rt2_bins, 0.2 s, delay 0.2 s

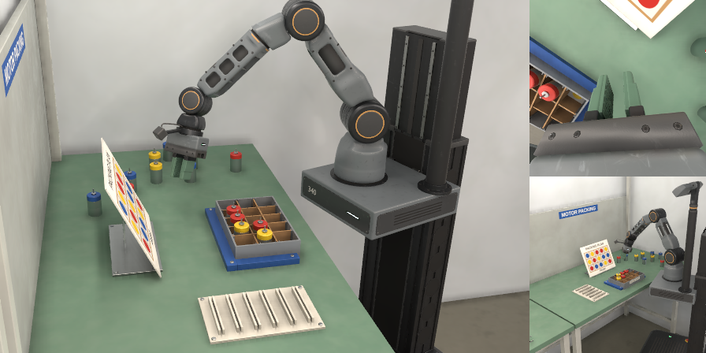R 520 -166 122, 33 17 -93, 46 -89 0, 18. Base. Camera 1177 1202 770, -51 -76 -40, -84 54 3

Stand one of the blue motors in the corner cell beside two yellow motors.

0 156 102 129 134 117 124 208 128 128 128
